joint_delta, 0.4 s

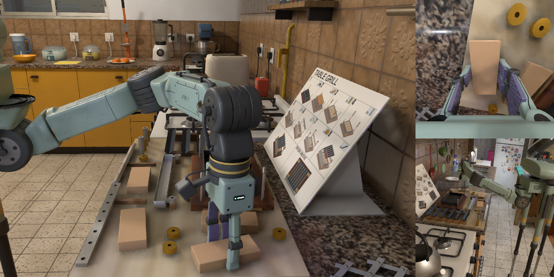R joints 3 111 90 79 -110 -94 -86, 641 -402 28, -1 0 -100, -6 100 0, 49. Torso joints 579. Base. Camera 481 -860 401, 25 91 -34, 97 -26 1

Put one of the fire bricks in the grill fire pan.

R487524467477485457530491 B500500500
